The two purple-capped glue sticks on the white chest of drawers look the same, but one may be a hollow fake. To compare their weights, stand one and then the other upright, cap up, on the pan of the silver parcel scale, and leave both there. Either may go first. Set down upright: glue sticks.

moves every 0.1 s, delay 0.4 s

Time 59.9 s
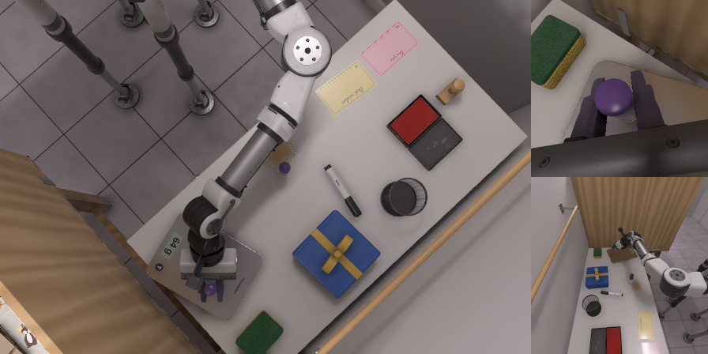C585 R474815210499569427400500501024e523766329

R500500500500500500532
hold
hold
hold
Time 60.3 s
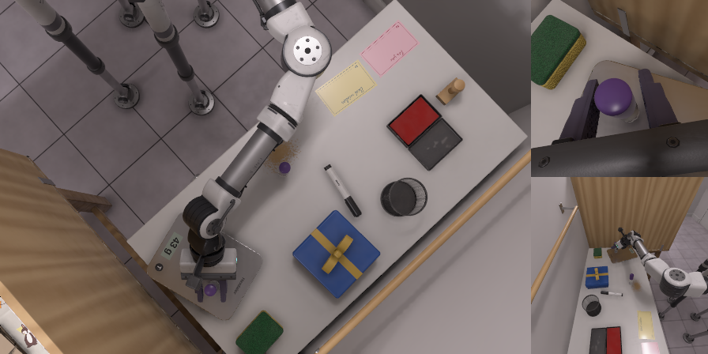C585 R474815210499569427400500501052e523766329

hold
hold
hold
hold
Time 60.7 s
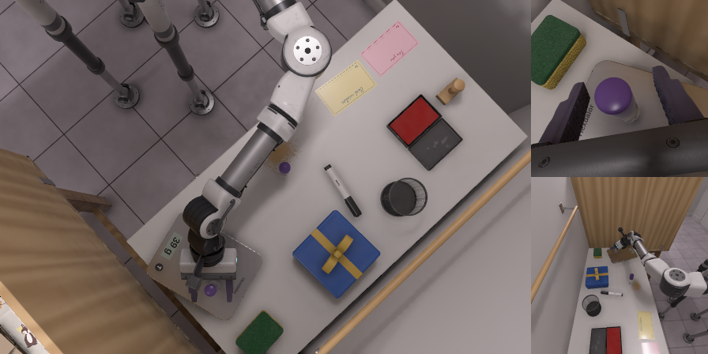C585 R474815210499569427400500501069e523766329

R500491507
R501480516
R502470524
R503466530
R508470537501499500500
R514475542501497500500
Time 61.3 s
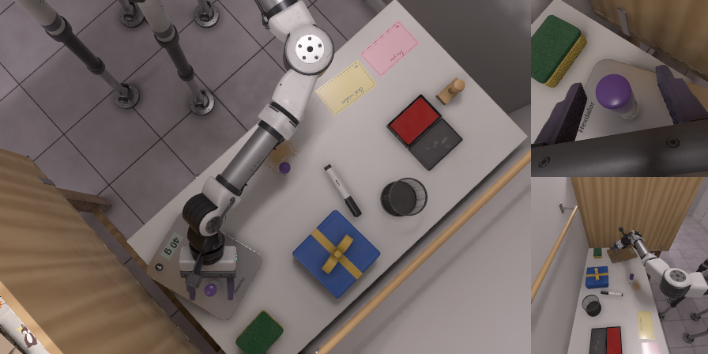C585 R474809215499568427400500501069e526764331

R520486546501495500500
R525495547500493500500
R529501547500493500500e529497534
R530504547501493500500e528498536
